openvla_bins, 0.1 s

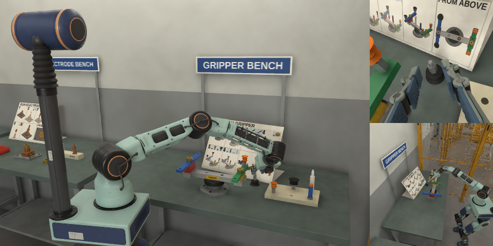R 359 233 1605, -7 42 91, 99 -7 10, 36. Base. Camera 1581, -3 -97 -25

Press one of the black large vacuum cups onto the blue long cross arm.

128 132 132 128 128 128 67 128 128 128
